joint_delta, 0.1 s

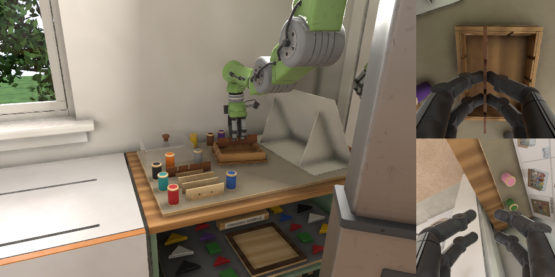R joints -9 36 39 21 159 99 54, 709 -52 250, 22 20 -96, -27 95 14, 24, tips 18 -20 147, 18 20 147, -18 20 147, -18 -20 147. L joints 31 5 43 42 150 108 140, 498 421 89, 5 -6 -100, -91 -42 -2, 0, tips 18 6 146, 18 -8 146, -18 -7 146, -18 7 145. Torso joints 829. Base. Camera -588 233 494, 90 26 -35, 28 -96 1

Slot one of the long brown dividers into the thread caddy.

R500499501500500501500499t500500499i500500500m500500500r500500500 L501506493496503494501500t500479488i500530481m500530481r500472482 B500500500
